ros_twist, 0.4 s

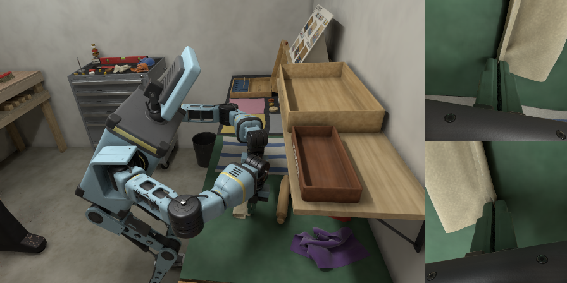R 539 -208 24, -10 0 -99, 99 -1 -10, 2. L 542 -16 24, -9 1 -100, -99 3 9, 2. Base. Camera 566 -1022 833, -16 84 -52, 99 13 -8

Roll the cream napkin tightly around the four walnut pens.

right_twist: {linear: {x: 0.014, y: 0.002, z: -0.003}, angular: {x: 0.00, y: 0.63, z: 0.00}}
right_gripper: {position: 0.001}
left_twist: {linear: {x: 0.014, y: -0.001, z: -0.002}, angular: {x: 0.01, y: 0.62, z: 0.00}}
left_gripper: {position: 0.000}
cmd_vel: {linear: {x: 0.000, y: 0.000}, angular: {z: 0.000}}
